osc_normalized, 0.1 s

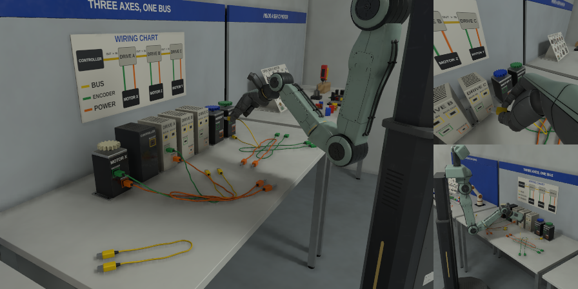R 611 122 172, 32 58 -75, 88 -47 0, 1, tips 19 42 148, 22 71 150, 8 54 76, -14 52 67. Base. Camera -560 838 521, 83 -45 -32, -48 -88 0

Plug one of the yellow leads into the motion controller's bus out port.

[-0.058, 0.112, 0.026, -0.009, 0.004, -0.048, 0.99, 0.000, 0.000, 0.000, 0.000, 0.000, 0.000, 0.000, 0.000, 0.000, 0.000, 0.000, 0.000, 0.000, 0.000, 0.000]
